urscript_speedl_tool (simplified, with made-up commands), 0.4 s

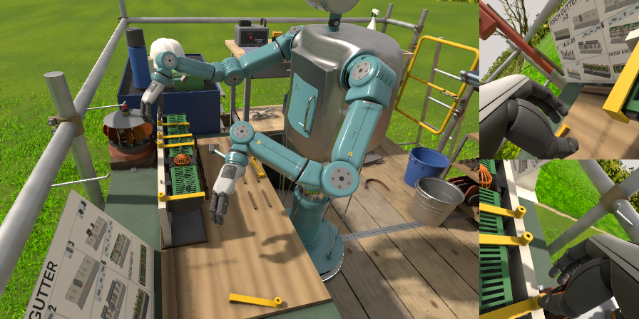R -310 497 984, 0 100 0, -55 0 -83, 25, tips 15 26 125, 24 67 126, 6 67 125. L -30 550 536, -6 97 -25, 24 26 94, 33, tips 15 -23 125, 24 -71 126, 6 -71 125. Base. Camera 1456, 2 57 82, 100 -4 0

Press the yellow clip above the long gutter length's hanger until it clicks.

right: speedl(in_tool([0.000, -0.001, 0.035, 0.00, 0.00, 0.00]), a=5)
right: rq_move(187)
right: set_thumb([0.000, 0.000, 0.000])
right: set_index([0.000, 0.000, 0.000])
right: set_middle([0.000, 0.000, 0.000])
left: speedl(in_tool([0.000, 0.000, 0.000, 0.00, 0.00, 0.00]), a=5)
left: rq_move(168)
left: set_thumb([0.000, 0.000, 0.000])
left: set_index([0.000, 0.000, 0.000])
left: set_middle([0.000, 0.000, 0.000])
set_base([0.000, 0.000, 0.000])
